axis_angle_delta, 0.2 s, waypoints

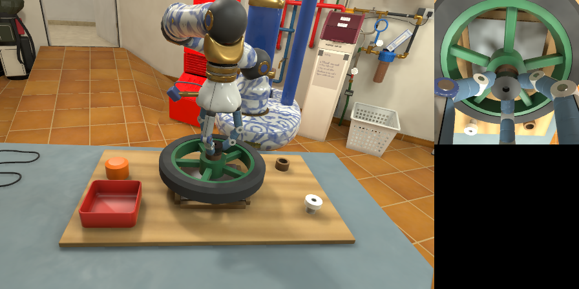R 558 -44 973, 0 0 -100, -98 18 0, 27, tips 0 -22 145, 17 13 145, -17 11 146. Camera 1090 34 1277, -86 -12 -49, -18 98 9

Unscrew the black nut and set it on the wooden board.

position: 0.1 -0.1 0.2; rotation: 0.00 0.00 1.00 19.5; gripper: 1.3; thumb: 0.0 0.8 -0.3; index: -1.0 -0.8 -0.5; middle: 1.1 -0.7 -0.5
